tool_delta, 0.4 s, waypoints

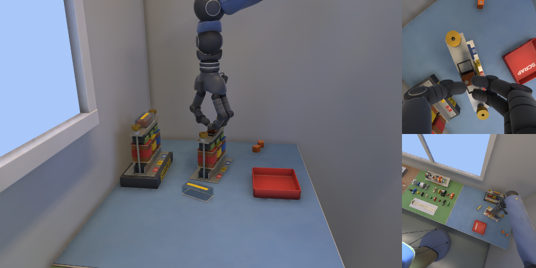R 24 321 965, 0 100 0, 72 0 -69, 8, tips 0 -16 156, 15 13 157, -15 17 160. Base. Camera 1322, 0 34 94, 100 1 0

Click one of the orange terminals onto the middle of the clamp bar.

R513502490499500493526t500488503i500515504m500507500 B500500500
